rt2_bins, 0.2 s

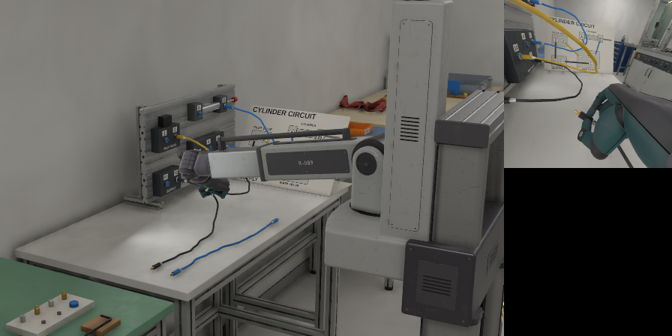R 709 -282 66, 40 -34 -85, -52 -85 10, 0, tips 19 37 104, 20 57 103, 7 33 70, -8 29 64, -17 31 56. Base. Camera -474 1720 809, 44 -86 -27, -89 -46 0

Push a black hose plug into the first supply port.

0 139 129 126 124 127 158 255 128 128 128 128 128 128 128 128 128 128 128 128 128 128 128 128 128 128
